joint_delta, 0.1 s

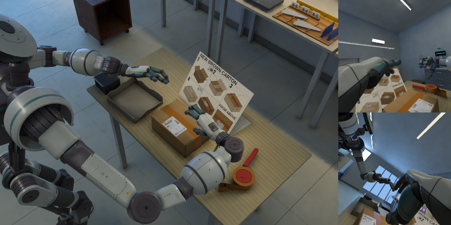R joints 37 59 -12 78 -30 88 93, 606 -430 268, 9 81 -59, 6 58 81, 74, tips 21 11 153, 30 106 155, 6 105 154. L joints 64 37 -64 119 25 -26 62, 619 -147 266, 14 -75 -65, -72 38 -59, 1, tips 77 -107 107, 30 -128 154, 5 -130 155. Torso joints 514. Base. Camera -133 -1112 1483, 43 49 -75, 74 -67 -1

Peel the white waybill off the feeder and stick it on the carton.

done
